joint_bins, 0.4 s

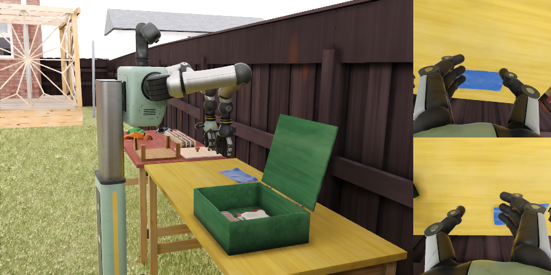R joints 103 24 -112 111 -70 4 86, 465 -88 199, 0 0 -100, 0 100 0, 64, tips 0 -42 145, 23 40 146, 0 40 146, -23 40 147. L joints 104 23 -115 112 -68 5 87, 461 96 197, 0 1 -100, -1 100 1, 64, tips 0 42 145, 23 -40 146, 0 -40 147, -23 -40 147. Torso joints 850. Base. Camera -432 -1846 634, 40 90 -18, 91 -41 1

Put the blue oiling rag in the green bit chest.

128 128 128 128 128 128 128 129 128 128 128 128 128 128 128 128 128 128 128 128 128 128 128 128 128 128 128 128 128 128 128 128 128 128 128 128 128 128 128 128 128 136 190 130
